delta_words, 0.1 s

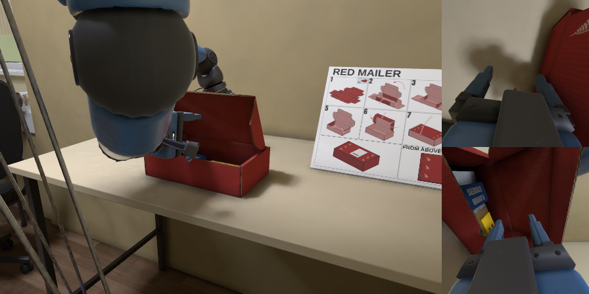R -66 190 727, 49 16 86, 8 -99 14, 56. L 34 249 907, 37 93 -4, -44 13 -89, 94. Base. Camera 325, 0 30 95, 100 0 0

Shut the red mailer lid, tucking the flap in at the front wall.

R left 5 up 22 near 9 tipnear 7 tipleft 4 L right 0 B500500500
